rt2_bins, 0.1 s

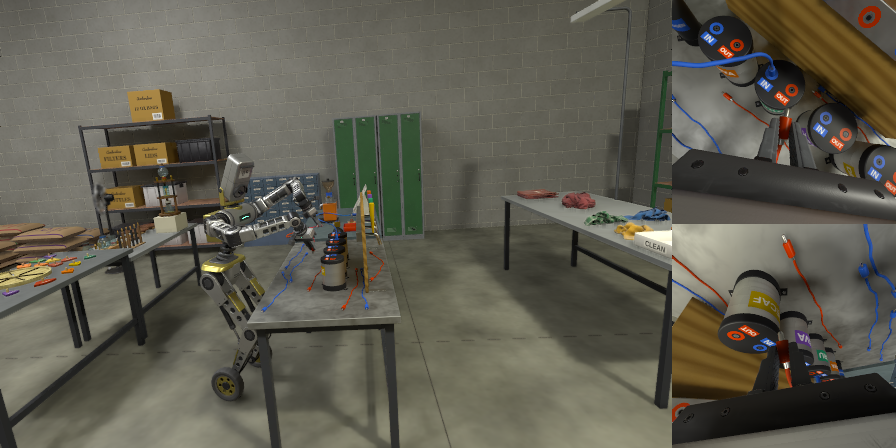R 583 -144 970, 18 54 -83, -98 16 -10, 15. L 513 142 1026, 36 33 -87, 68 -73 0, 15. Base. Camera 1360 -1930 1500, -33 92 -21, 94 32 -7

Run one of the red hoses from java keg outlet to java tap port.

0 128 142 128 140 128 123 254 139 131 129 129 127 113 254 128 128 128
